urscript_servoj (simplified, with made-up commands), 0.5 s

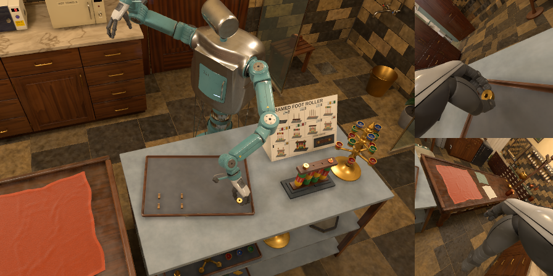R joints 122 58 -54 93 84 -115 31, 445 -364 1314, 0 0 -100, 100 0 0, 96, tips 15 -12 123, 21 106 124, 4 106 125. L joints 76 50 -78 61 44 -88 108, 558 534 858, 1 1 -100, 4 -100 -1, 20, tips 15 -29 124, 24 -63 125, 6 -65 125. Torso joints 291. Base. Camera 1384 906 2281, -54 -39 -75, -64 76 7
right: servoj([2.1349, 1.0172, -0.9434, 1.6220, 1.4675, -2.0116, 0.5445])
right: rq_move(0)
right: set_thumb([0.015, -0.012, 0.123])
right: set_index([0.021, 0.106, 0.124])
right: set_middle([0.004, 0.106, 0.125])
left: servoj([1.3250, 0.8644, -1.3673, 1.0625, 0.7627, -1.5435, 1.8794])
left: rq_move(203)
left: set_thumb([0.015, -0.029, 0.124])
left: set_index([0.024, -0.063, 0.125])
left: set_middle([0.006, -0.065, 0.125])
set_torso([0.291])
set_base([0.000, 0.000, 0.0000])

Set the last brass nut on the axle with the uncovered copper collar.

left: servoj([1.3561, 1.2884, -1.2885, 1.4019, 0.8271, -1.4920, 1.5963])
left: rq_move(244)
left: set_thumb([0.018, -0.054, 0.115])
left: set_index([0.022, -0.050, 0.121])
left: set_middle([0.006, -0.051, 0.120])
set_base([0.000, 0.000, 0.0002])
